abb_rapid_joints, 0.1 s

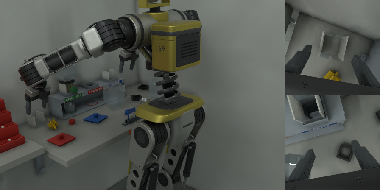R joints 65 51 -73 104 59 -77 49, 506 -230 184, 35 2 -94, 5 -100 0, 74. L joints 55 46 -70 81 53 -67 50, 550 305 91, 33 8 -94, 23 -97 0, 81. Torso joints 461. Base. Camera -812 870 610, 70 -64 -32, -69 -73 -4
T_ROB_R: MoveAbsJ [64.5,51.3,-73.2,103.7,58.8,-76.5,48.9], vmax, fine, tool0;
T_ROB_R: g_MoveTo 74.3;
T_ROB_L: MoveAbsJ [55.3,46.3,-70.4,80.9,52.7,-66.9,50.0], vmax, fine, tool0;
T_ROB_L: g_MoveTo 81.4;
Set_torso [460.5];
Set_base [0.0,0.0,0.0];

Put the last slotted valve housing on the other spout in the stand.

T_ROB_L: MoveAbsJ [53.5,42.7,-70.7,73.8,51.2,-62.4,48.5], vmax, fine, tool0;
